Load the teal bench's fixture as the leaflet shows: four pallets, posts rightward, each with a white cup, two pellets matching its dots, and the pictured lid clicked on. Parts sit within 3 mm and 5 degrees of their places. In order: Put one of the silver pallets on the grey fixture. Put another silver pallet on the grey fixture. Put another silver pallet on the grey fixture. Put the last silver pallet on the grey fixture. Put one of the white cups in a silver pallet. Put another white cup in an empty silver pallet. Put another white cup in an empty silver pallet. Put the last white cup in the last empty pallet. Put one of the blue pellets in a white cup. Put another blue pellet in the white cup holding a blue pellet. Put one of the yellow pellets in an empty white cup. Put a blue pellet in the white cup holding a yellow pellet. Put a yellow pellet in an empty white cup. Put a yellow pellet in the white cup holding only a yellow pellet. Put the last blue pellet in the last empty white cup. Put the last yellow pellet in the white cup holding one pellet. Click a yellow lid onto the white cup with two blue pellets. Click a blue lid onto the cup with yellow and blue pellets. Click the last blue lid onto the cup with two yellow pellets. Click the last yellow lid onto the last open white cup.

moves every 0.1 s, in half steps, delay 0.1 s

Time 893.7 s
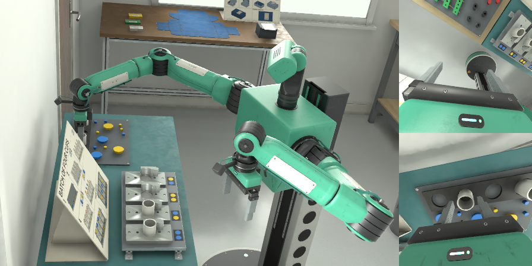C531 R412795715500600500488500599057e487728770 L552724533499600500456500590110e635708512

R502498502500500502460
R502498500500500500460
R502498500500500500490
R502498500500500500490
R502498502500500500490
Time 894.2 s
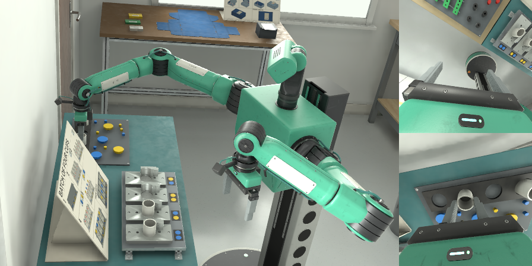C531 R413795716500600500488500599041e487728771 L552724533499600500455500590110e635708512

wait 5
R506478497
R514456489
R537450469
R562458450
R574468440
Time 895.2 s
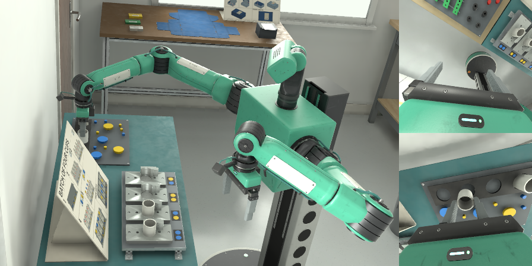C531 R418787711499600500488500599041e488725773 L552724533499600500455500590110e635708512

R578476435e499484496
R579480433e496484491
R579482433e494488487
R577482431e491488481
R575480430e484488470
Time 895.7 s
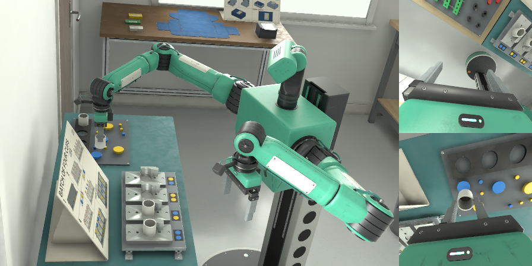C531 R439781693499600500488499599041e488721771 L552724533499600500455500590110e635708512

R574482428e481488463
R570482424e480482459
R565482423e476484447
R565482421e475484442
R563482419e476480435
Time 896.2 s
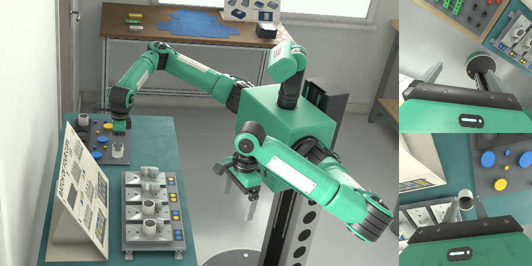C531 R458777671499600501488499599041e482717759 L552724533499600500456500590110e635708512

R558480418e477480429
R556482417e480478422
R556482417
R556482417
R556482419498500498500
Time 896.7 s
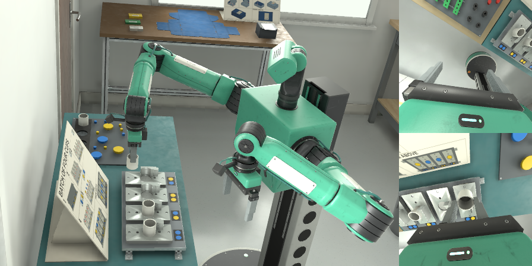C531 R474772648499600501488499599041e477711738 L552724533499600500455500590110e635708512

R555490421e493484416
R550500428
R535514449
R519528472
R509538492
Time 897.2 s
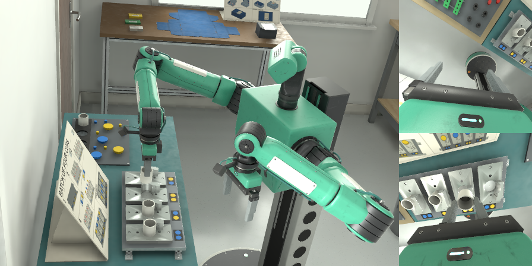C531 R486773629500600500488500599041e476710720 L553725533499600500456500590110e635708512

R504540501
R501540506
R501540508
R501534506
R501524504
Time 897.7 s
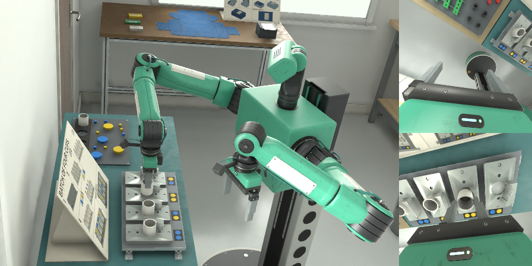C531 R487784629500600500488500599041e474716719 L553724533499600500456500590110e635708512

R501512504
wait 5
R501498504
hold
R501498504
hold
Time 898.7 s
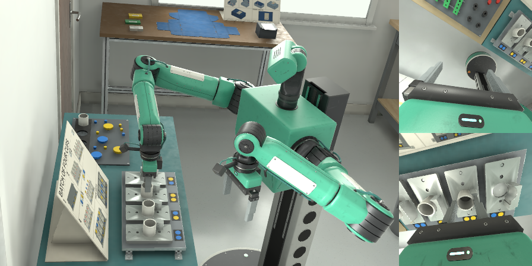C531 R487787629500600500488500599041e474717720 L553724533499600500455500590110e635708512

hold
R501498504500500500513
hold
hold
R500500502
R500488502
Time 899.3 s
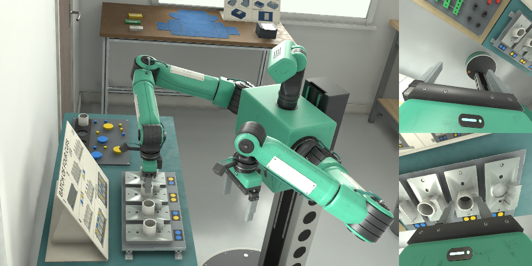C531 R487787629500600500488500599054e474717720 L553724533499600500456500590110e635708512

R500464502e504478501
R489452520
R469456552
R453470578500502500504
R447488589500504500500
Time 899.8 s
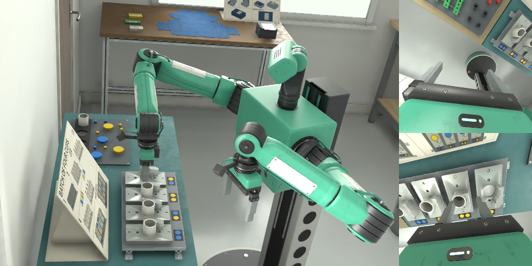C531 R481777639500600500488500599058e476713731 L553724533499600500455500590110e635708512

R445502591e513510583
R445504589500504500500e517510580
R445502587e518516578
R447504589502504500500e521514573
R445506591502504500500
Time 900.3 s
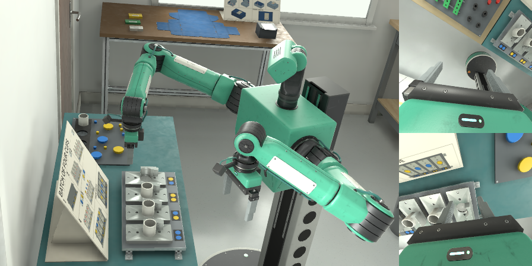C531 R465778664500600500492500600058e481716755 L553724533499600500455500590110e635708512

R445504589500504502500
R447504589500504502500
R445504589500504500500
R445504589500504500500e527510550
R447502589502504502500
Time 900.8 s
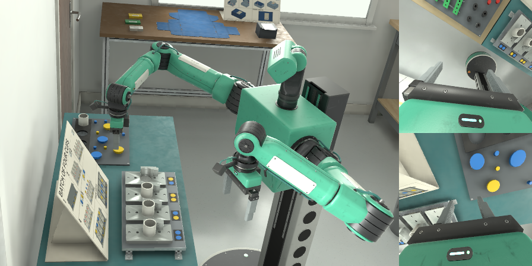C531 R449780688500600499496501600058e489721773 L552724533499600500456500590110e635708512

R447502589502504502500
R447504589500504500500
R445504587500504500500
R445504587500504502500
R447504589502504502500e516504519
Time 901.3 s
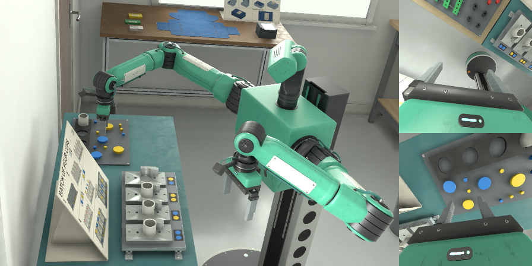C531 R434781713500600499499501600058e496725783 L552724533499600500456500590110e635708512

R447504589502504502500e510500512
R447502587500504502500
R445502589500504500500
R445502589502504500500
R447504587502504502500
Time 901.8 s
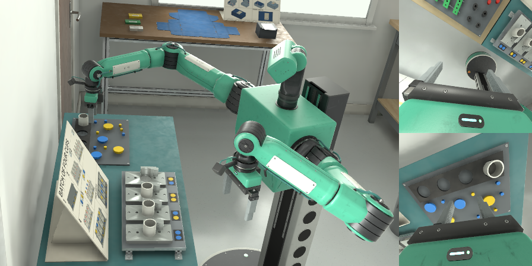C531 R418783738501600500503500600058e498726785 L552724534499600500455500590110e635708512

R450510582
R453516578500502502500e485500484
R464526559
R481534532
R494530513
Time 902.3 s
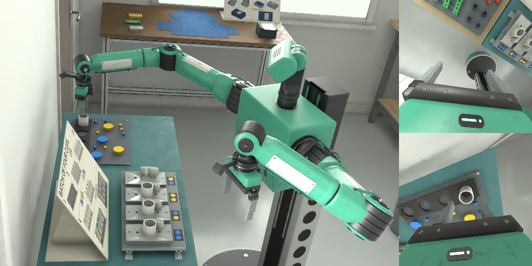C531 R407790756500600499505501600058e496728783 L552724534499600500455500590110e635708512

R498512502
hold
hold
hold
hold
hold
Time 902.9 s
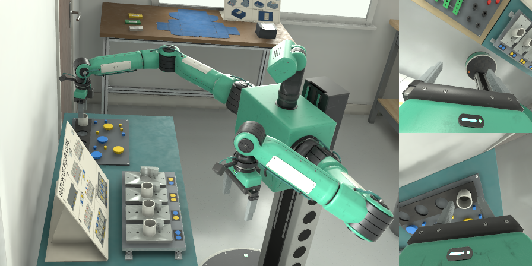C531 R407792756500600500505500600058e495729783 L552724534499600500456500590110e635708512

R504498497
hold
R504496497
hold
hold
R506506499
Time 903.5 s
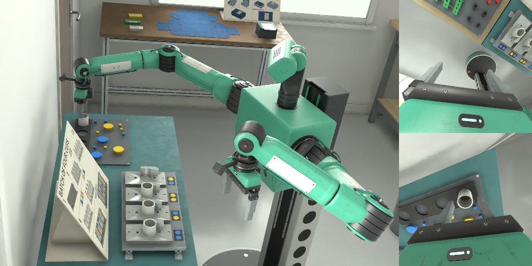C531 R407791756500600500505500600058e496729783 L552724533499600500455500590110e635708512

R509514496
R508516497
R504512499
R504506499
R502502500
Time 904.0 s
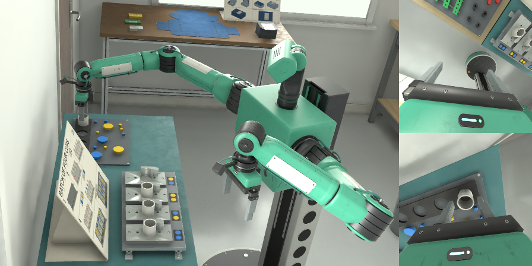C531 R408795755500600500505500600058e496730784 L552724534499600500455500590110e635708512

hold
hold
R504496499500500500460
R504496499500500500460
R502498502500500500460
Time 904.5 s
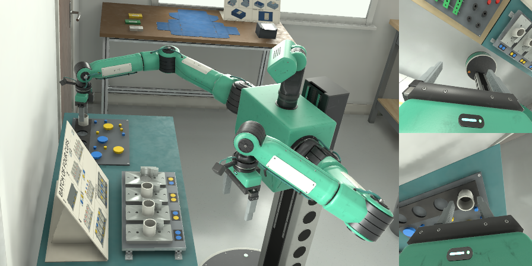C531 R408795755500600500505500600041e496730784 L552724534499600500456500590110e635708512

R502498502500500500490
R502498500500500500490
R502498500500500500490
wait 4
R505476495
R512456486
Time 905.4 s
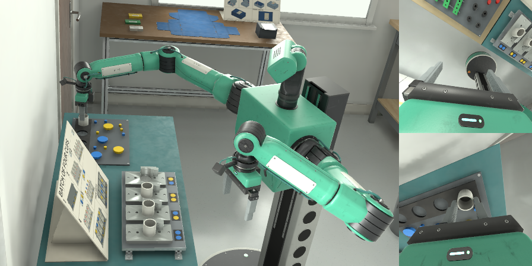C531 R408794755500600500505500600040e496729784 L552724534499600500455500590110e635708512

R532452462
R549458436
R559468422
R562478418e505488503
R564482417
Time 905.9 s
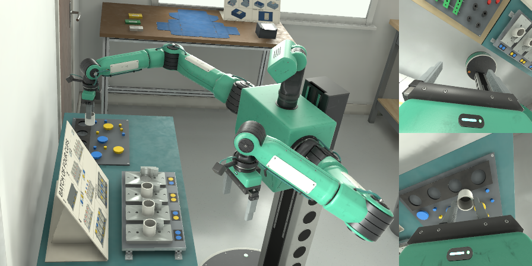C531 R420784738499600500505500600040e499727787 L552724533499600500455500590110e635708512

R564482417
R564484417
R562484418
R562484418
R564484417e484484481
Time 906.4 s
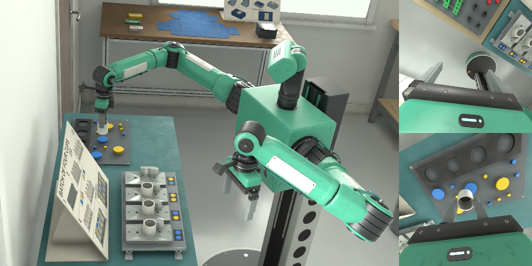C531 R437780715499600501505499600040e498725786 L552724533499600500456500590110e635708512

R564482417e481478475
R563482419
R562484418
R562484418
R563482419
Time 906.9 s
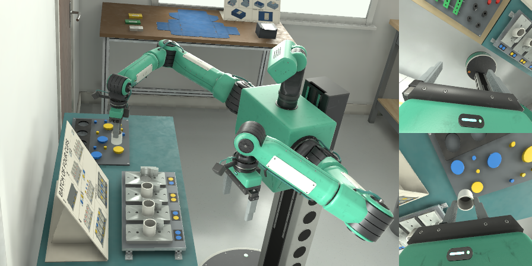C531 R454776692499600501505499600040e492720777 L552724533499600500455500590110e635708512

R563482421e473474452
R563482419
R563482419
R563484419
R561486420e473474430
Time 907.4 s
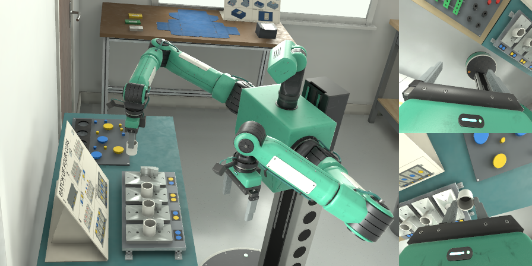C531 R471771670499600501505499600040e484714761 L553724533499600500455500590110e635708512

R561492424e475478427
R557498431e479482429
R540514452
R522528474
R509538492
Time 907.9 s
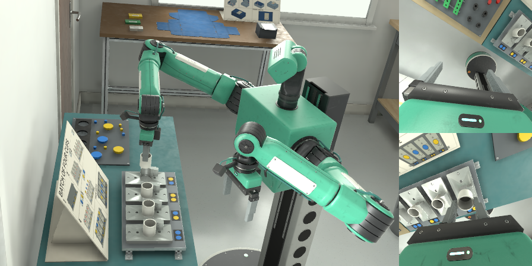C531 R484774653499600501505499600040e479711745 L553725533499600500455500590110e635708512

R504542501
R501542506
R501540508
R501534506
R500524502
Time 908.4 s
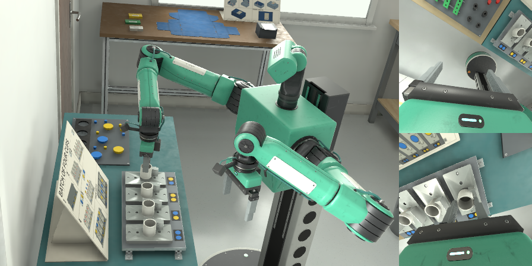C531 R484785654500600501505499600040e477716745 L553724533499600500456500590110e635708512

R500512502
hold
hold
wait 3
R501500504
hold
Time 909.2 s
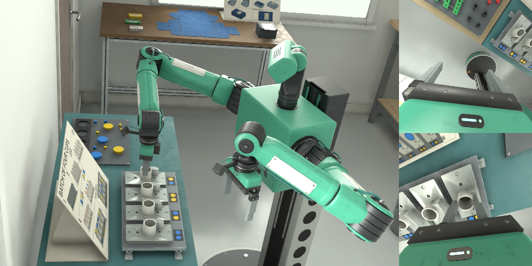C531 R484787654500600501505499600040e477717745 L553724533499600500455500590110e635708512

R501498504
hold
hold
R500498502500500500514
hold
hold
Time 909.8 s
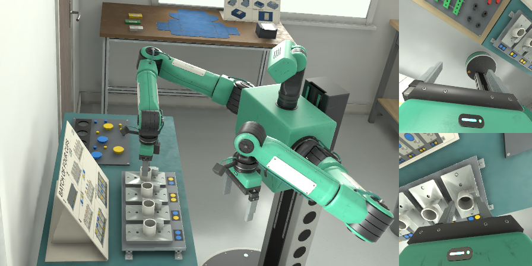C531 R483787654500600500505500600054e477717745 L553724533499600500455500590110e635708512

R502500502
R502496502
R501476504
R496456509e507476507
R471460532
R445474555500496500475
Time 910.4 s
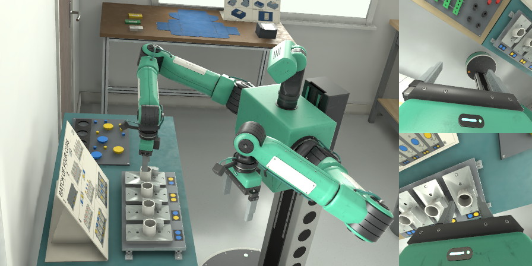C531 R481780657500600501505499600054e479714749 L553724533499600500456500590110e635708512

R431494569500494500500
R428512574500494500500
R428520574500492500500e521522557
R428520574500492500500e521516551
R430520574500494502500e520518545
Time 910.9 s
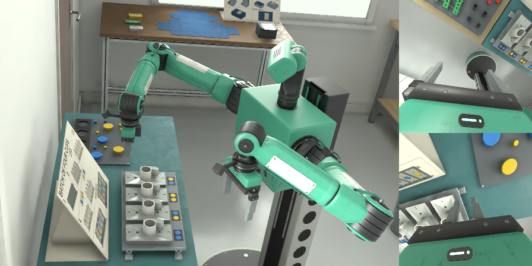C531 R461783677500600500498500600029e485720766 L552724533499600500455500590110e635708512

R430520574500494502500e519518539
R428520574500492500500e516514530
R428520572500492500500
R430520572500494502500
R432520571500494502500
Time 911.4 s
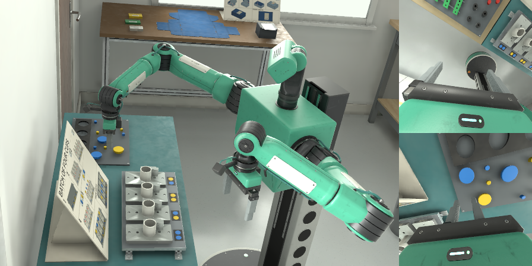C531 R440789697500600500491500600029e490724775 L552724533499600500455500590110e635708512

R435526567500494502500
R445536557500496502500
R466540537502498502500
R485538517
R497522507
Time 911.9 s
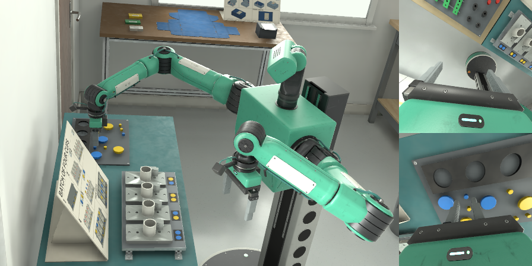C531 R428799709500600500488500599029e490729776 L552724533499600500455500590110e635708512

R500506502
hold
hold
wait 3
R504496497
hold
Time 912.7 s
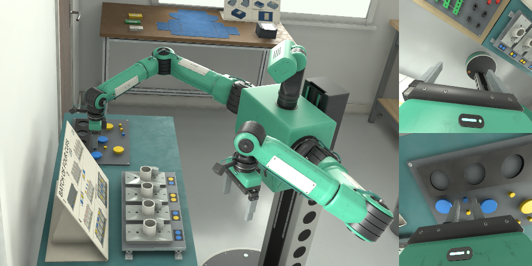C531 R428800709500600500488499599029e490729776 L552724533499600500455500590110e635708512

hold
hold
R500512502
R500524502e495504493
R502518502e495502493
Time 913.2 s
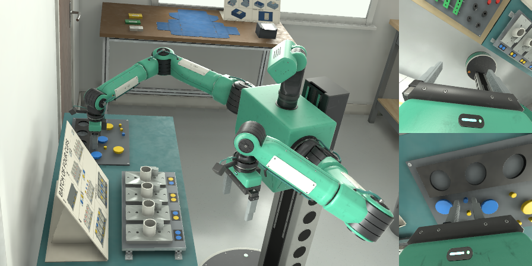C531 R428803709500600501488499599029e490730776 L552724533499600500456500590110e635708512

R502504500498498500500e495498493
hold
R502498502500500500500
R502498502
R502498500500500500471
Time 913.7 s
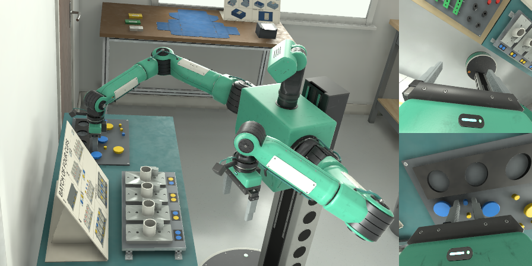C531 R428804709500600500488500599029e490729776 L552724533499600500455500590110e635707512

R502498500
hold
hold
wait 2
R502474500
R505450495
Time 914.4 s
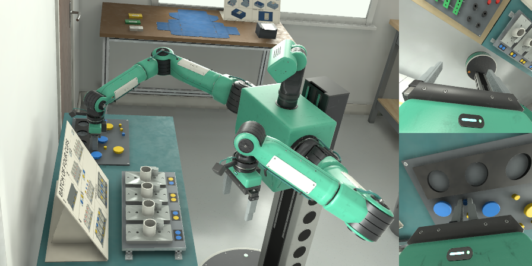C531 R428802709500600500487500599011e490729776 L552724533499600500455500590110e635707512

R527442471
R551448446
R566462429
R569476420e482484469
R568484416e479484463
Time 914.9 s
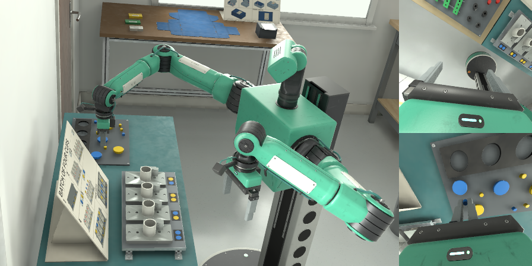C531 R441790694499600500487500599011e489724773 L553724533499600500455500590110e635708512

R565484413e476484456
R561484410e472484446
R557484408e470484438
R552486407e469488428
R548486406e469488420
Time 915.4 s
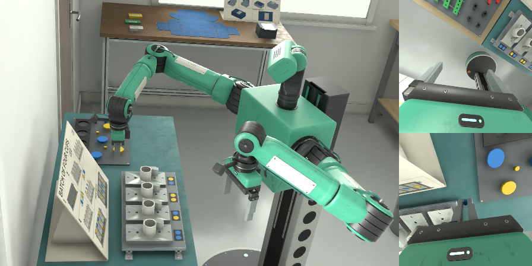C531 R457786669500600501488499599011e481720757 L552724533499600500456500590110e635708512

R544486405e472486416
R541484401e475486409
R541484401e481484406
R541484401
R539484401
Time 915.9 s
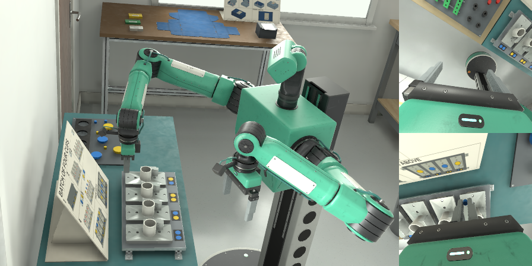C531 R468782641500600501487499599011e475716732 L553724533499600500455500590110e635708512

R539484403
R539486403
R539486403e506490401
R539486403
R539484403
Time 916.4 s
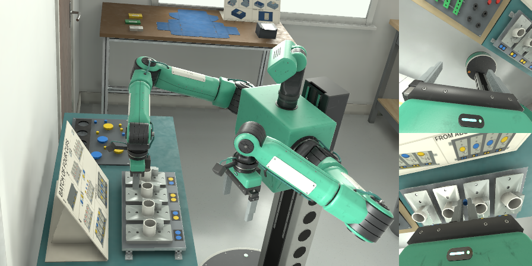C531 R479779613500600501487499599011e476713704 L553724533499600500455500590110e635708512

R539484403
R539484403
R540488405
R538494410e538502408
R531514425
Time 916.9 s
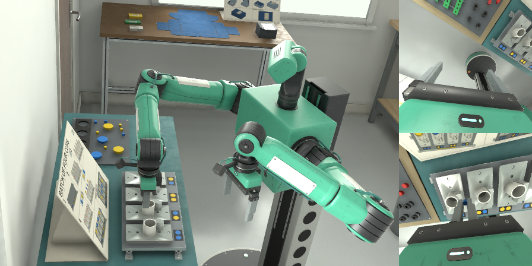C531 R490776585501600501487499599011e484713677 L553724533499600500455500590110e635708512

R524534443498500502500
R511540472
R503532495
R501518506
hold
